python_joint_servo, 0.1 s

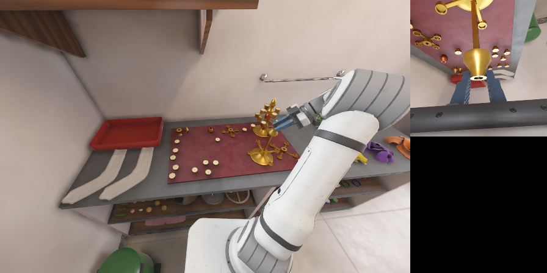R joints 37 29 90 36 90 47, 524 -183 256, 4 70 -71, -100 5 0, 25. Torso joints 457. Base. Camera 5 152 691, 71 2 -70, 3 -100 0
arm.servo_j([0.642, 0.503, 1.568, 0.628, 1.574, 0.819])
arm.gripper.move(0.025)
torso.move(0.457)
base.move(0.000, 0.000, 0.000)

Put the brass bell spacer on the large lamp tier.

arm.servo_j([0.642, 0.545, 1.614, 0.630, 1.503, 0.767])
arm.gripper.move(0.001)
